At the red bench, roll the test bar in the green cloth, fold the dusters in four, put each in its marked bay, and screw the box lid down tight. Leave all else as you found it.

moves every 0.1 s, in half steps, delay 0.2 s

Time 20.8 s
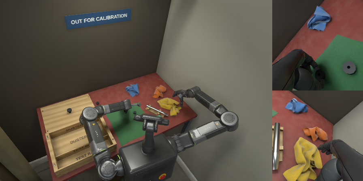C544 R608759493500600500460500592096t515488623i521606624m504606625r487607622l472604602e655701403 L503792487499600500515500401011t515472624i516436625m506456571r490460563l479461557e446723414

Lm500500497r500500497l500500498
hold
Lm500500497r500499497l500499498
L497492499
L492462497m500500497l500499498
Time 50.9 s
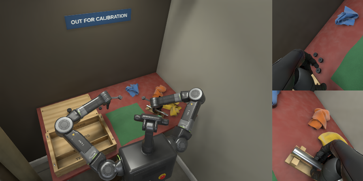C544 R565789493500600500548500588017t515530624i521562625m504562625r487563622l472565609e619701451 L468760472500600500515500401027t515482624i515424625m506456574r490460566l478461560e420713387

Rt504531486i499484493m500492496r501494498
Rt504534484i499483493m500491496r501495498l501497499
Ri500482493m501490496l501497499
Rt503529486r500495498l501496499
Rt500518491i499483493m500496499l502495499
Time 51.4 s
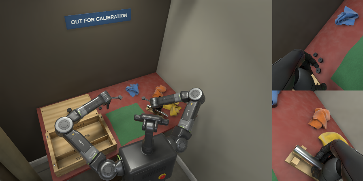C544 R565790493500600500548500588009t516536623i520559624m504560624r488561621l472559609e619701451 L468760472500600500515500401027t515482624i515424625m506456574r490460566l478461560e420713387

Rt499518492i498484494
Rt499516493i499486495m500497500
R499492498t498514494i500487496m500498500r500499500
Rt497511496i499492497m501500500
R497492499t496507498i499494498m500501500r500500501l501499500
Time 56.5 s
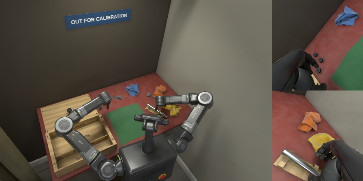C544 R571778490491599506553500584050t515514624i521579625m504579625r487579621l472582609e631701442 L468760472500600500515500401027t515482624i515424625m506456574r490460566l478461560e420713387

hold
Rt500499500i500502500m500501500
Rt500494501i500508501m500505501r500494499l500499500
Rt500485501i501514501m501513501r501478489l503483498
Rt500478499i502521499m502521500r502462465l506463483
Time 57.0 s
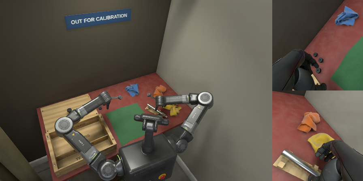C544 R571778490491599506554500584051t515514624i521580626m504580625r487579621l472582609e631701442 L468760472500600500515500401027t515482624i515424625m506456574r490460566l478461560e420713387

Rt500480498i502518498m502521500r502470455l506460461
Rm501514499r501486460l503478458
Ri501504499l500494471
Rr501500493l500500490
Rr501500498l501500498
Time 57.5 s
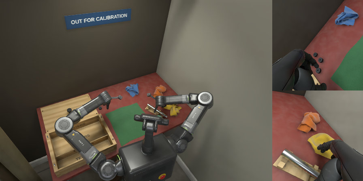C544 R571778490491599506554500584096t515488623i523605624m506605626r490540571l479538568e631701442 L468760472500600500515500401027t515482624i515424625m506456574r490460566l478461560e420713387

R499500498t500510501i500495501m500494500r500500498l501501497
R499502498t500516501i500489501m500489500
R499504498t500515501i500488501m500488500
R499506498t500513500i500489500m500488500l500500499
R499506498t500513500i500489500m500488500
R499506498t500514500i500489500m500488500
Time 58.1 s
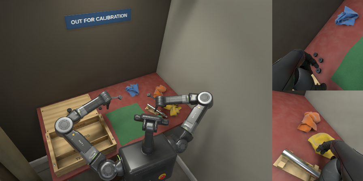C544 R571779490491599506554500584078t515502624i524595626m506596625r490540566l479539560e630701443 L468760472500600500515500401027t515482624i515424625m506456574r490460566l478461560e420713387

R499506498t500511500i500489500m500488500
R499506498t500503500i500489500m500489500
R499506498t500502500i500495500m500495500
R499506498t500498500
R499506498t501509499i500496499m500496499r500500499l500500499
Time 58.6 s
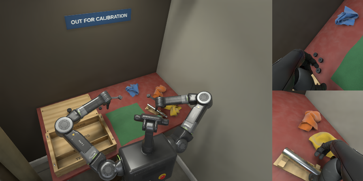C544 R570782490491599506554500584044t515518624i524578626m506577625r490540566l479539560e630701444 L468760472500600500515500401027t515482624i515424625m506456574r490460566l478461560e420713387

R497506499t500501500i500497500m500498500r500500501
R497504497t500506499i500496499m500497499r501500500
R499504498t500498500i500501500m500500501r500500501l501500500
R499506498i500501500
R499506498
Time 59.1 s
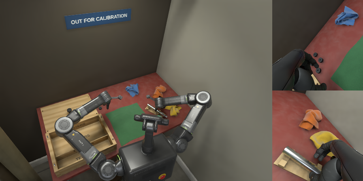C544 R570784490491599506554500584036t515522624i524572625m506573625r490540566l478539559e629702445 L468760472500600500515500401027t515482624i515424625m506456574r490460566l478461560e420713387

R499504498
hold
hold
hold
R497500497501500502500
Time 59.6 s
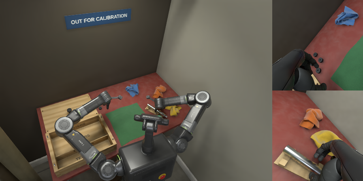C544 R570785490491599506554500584038t515521624i524573625m506573626r490540566l479539559e629702445 L468760472500600500515500401027t515482624i515424625m506456574r490460566l478461560e420713387

R496502495
R495504493
R495504493
hold
hold
hold
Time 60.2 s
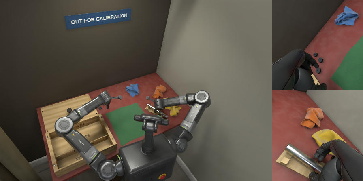C544 R569787490491599506554500584038t515521624i524573625m506573626r490540566l479539559e628703446 L468760472500600500515500401027t515482624i515424625m506456574r490460566l478461560e420713387

Rt500504500i500495500m500494499
R499498498499500498500t500510500i500489500m500488499
Rt500511501i500488500m500488500
Rt500509500i500495500m500495500
R499496498t499500500i500496500m500501500
Rt500506498i499497499m500497498r500500499
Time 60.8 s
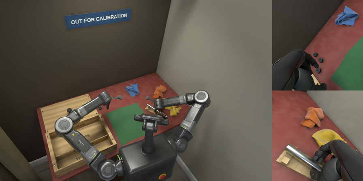C544 R569787490491599505554500584019t515528625i524563626m506563626r490540566l479539559e627702446 L468760472500600500515500401027t515482624i515424625m506456574r490460566l478461560e420713387

Rt501513496i499493498m500492497r500500497l500500498
Rt502520493i498492497m500490496
Ri499492497r500500497l501500497
Rt501509498i499496499m500496499r500500499l501500500
Rt500499500i501500500m499500500r500500502l500500502
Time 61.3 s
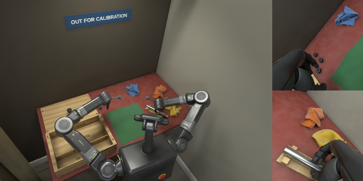C544 R569787490491599505554500584016t515531624i523561625m507561625r490540564l479539557e627702446 L468760472500600500515500401027t515482624i515424625m506456574r490460566l478461560e420713387

Rt500498500i500501500m500501500r500500502l500500502
Rt500498500i500502500m500502500
Rt500498500i500503500m500503500
Rt500497500i500504500m500503500
Rt500496500i500506500m500505500
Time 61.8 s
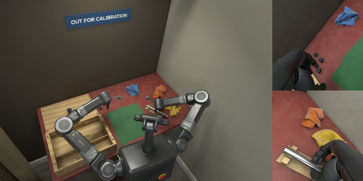C544 R569787490491599505554500584020t515527624i523563625m506563625r490540565l479539559e627702446 L468760472500600500515500401027t515482624i515424625m506456574r490460566l478461560e420713387

Rt500498500r500500501l500500501
Rm500503500
hold
R499500498497498499500
R498502496495496493500
R498502496493494488500
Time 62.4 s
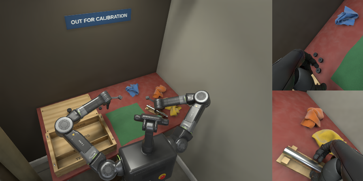C544 R569787490491599505554500584030t515524624i524569625m506569625r490540566l479539559e627702446 L468760472500600500515500401027t515482624i515424625m506456574r490460566l478461560e420713387

R498502496495492487500
R498500496496492491500
R499500498498496494500
R499498498
hold
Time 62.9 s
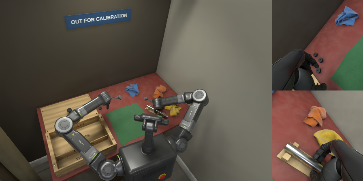C544 R569788489499600500549500587030t515524624i524569625m506569625r490540566l479539559e624701448 L468760472500600500515500401027t515482624i515424625m506456574r490460566l478461560e420713387

hold
Rt500505500i500495500m500495500
Ri500490500m500490500
Rt500505500i500496500m500495500
Rt500504500i500495500m500495500
Rt500504499i500497499m500498499
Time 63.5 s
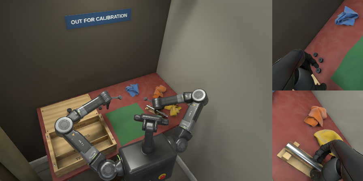C544 R569788489500600500549500587022t515528624i524565625m506564625r490540566l479539559e623701448 L468760472500600500515500401027t515482624i515424625m506456574r490460566l478461560e420713387

Rt501512497i499493498m499494498r500501498l500500498
Rt502520493i498490496m499490495r500500497
Rt502521492i498489496m499489495r500500497l501500497
Rt502522492i498488496m500489495r500500497
Rt502521493r500500497l501501498
Rr500500497l501501498
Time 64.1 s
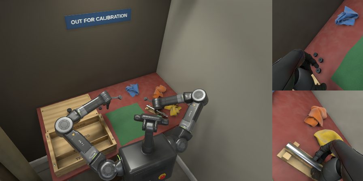C544 R569788489500600500549500587016t515530624i523562625m506561625r490540563l479539557e623701448 L468760472500600500515500401027t515482624i515424625m506456574r490460566l478461560e420713387

R501494497r500500497l500500498
R501490497l500500498
R499484498r500501497l500500498
R498476496
R498470496l500501498
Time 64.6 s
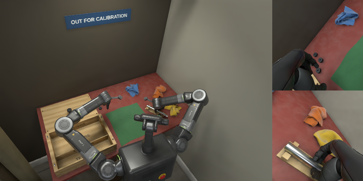C544 R569788489500600500549500587016t515530624i523562625m507561625r490540559l479540553e623701448 L468760472500600500515500401027t515482624i515424625m506456574r490460566l478461560e420713387

R498464496
R499460498r499501499
R499458498
R499466498
Rr500502499l500501500
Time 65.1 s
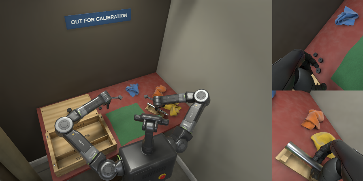C544 R569781489500600500549500587016t515530624i523562625m507561625r490542557l478541551e625698445 L468760472500600500515500401027t515482624i515424625m506456574r490460566l478461560e420713387

hold
R499494498
hold
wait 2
R499496498
Re498498505 L498500496e500496500
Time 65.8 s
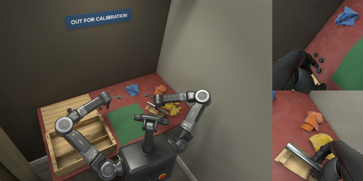C544 R569778489500600500549500587016t515530624i523562625m507561625r490543556l478542551e626697444 L468760472500600500515500401027t515482624i515424625m506456574r490460566l478461560e420713387

Re496492506 Le502492499
R498494496e492482506 Le504486498
Re488478507 Le504484498
Re486474508 L499500498e504482498
Re484472509 Le506480498
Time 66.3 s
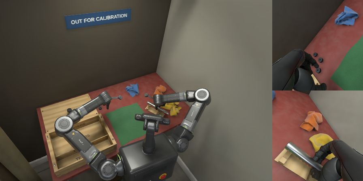C544 R569778489500600500549500587016t515530624i523562625m507561625r490543556l478542551e625696444 L468760472500600500515500401027t515482624i515424625m506456574r490460566l478461560e420712386

R499496498e484472509 Le506476498
Re484470509 Le506474498
Re482470510 Le506474498
Re482472510 Le506476498
Re484474509 L498498496e504478500
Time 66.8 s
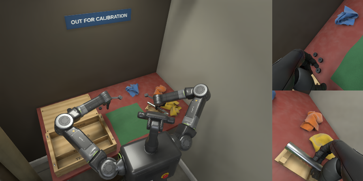C544 R569778489500600500549500587016t515530624i523562625m507561625r490543556l478542551e621689447 L468761472500600500515500401027t515482624i515424625m506456574r490460566l478461560e422706386

Re486476508 Le504478500
Re486478508 Le504480500
R499492498e488478507 Le504480500
Re488480507 Le504480500
R498492496e488480507 L499496498e504482500
